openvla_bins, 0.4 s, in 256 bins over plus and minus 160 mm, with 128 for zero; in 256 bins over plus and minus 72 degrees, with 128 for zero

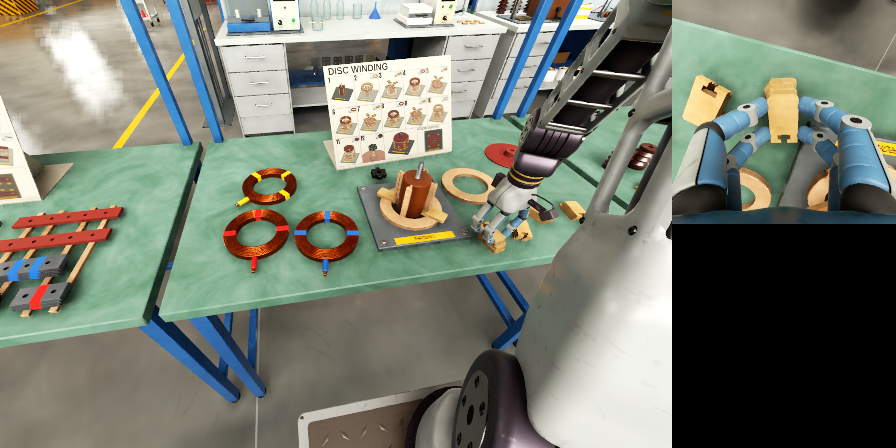R 376 16 663, 0 70 72, -91 29 -28, 28, tips 19 -23 146, 18 22 146, -18 22 146, -18 -23 146. Base. Camera 1374, 0 -69 -72

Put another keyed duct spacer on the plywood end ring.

121 116 118 128 130 130 23 128 139 124 128 113 121 128 114 122 128 142 122 128 128 128
